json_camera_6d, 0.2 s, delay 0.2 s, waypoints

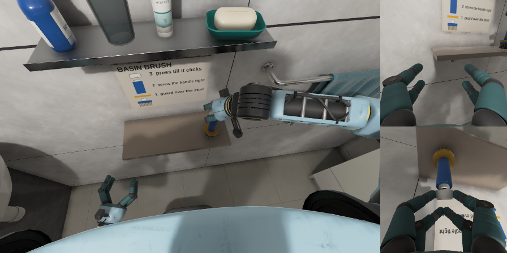R 83 -59 562, -25 -4 97, -91 36 -22, 27, tips 19 -20 130, 19 23 131, -19 5 130, -19 -6 130. L -254 207 606, 12 -85 51, 99 11 -6, 76, tips 19 46 131, 19 -46 132, -19 -46 131, -19 46 131. Base. Camera 1504, 0 -51 -86
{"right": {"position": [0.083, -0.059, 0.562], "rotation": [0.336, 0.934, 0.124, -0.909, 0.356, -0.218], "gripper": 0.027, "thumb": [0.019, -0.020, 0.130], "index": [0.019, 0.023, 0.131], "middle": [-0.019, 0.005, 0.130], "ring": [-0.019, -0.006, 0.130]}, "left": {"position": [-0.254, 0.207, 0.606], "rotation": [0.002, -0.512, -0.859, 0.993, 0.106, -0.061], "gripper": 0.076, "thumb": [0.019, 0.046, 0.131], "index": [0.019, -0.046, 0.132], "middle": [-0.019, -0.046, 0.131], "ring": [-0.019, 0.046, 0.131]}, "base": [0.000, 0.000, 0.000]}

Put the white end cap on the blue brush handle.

{"right": {"position": [0.082, -0.062, 0.553], "rotation": [0.362, 0.912, 0.192, -0.874, 0.403, -0.271], "gripper": 0.013, "thumb": [0.019, -0.016, 0.129], "index": [0.019, 0.016, 0.129], "middle": [-0.019, -0.001, 0.127], "ring": [-0.019, -0.001, 0.127]}, "left": {"position": [-0.254, 0.207, 0.606], "rotation": [0.001, -0.512, -0.859, 0.993, 0.105, -0.061], "gripper": 0.076, "thumb": [0.019, 0.046, 0.131], "index": [0.019, -0.046, 0.132], "middle": [-0.019, -0.046, 0.131], "ring": [-0.019, 0.047, 0.131]}, "base": [0.000, 0.000, -0.001]}
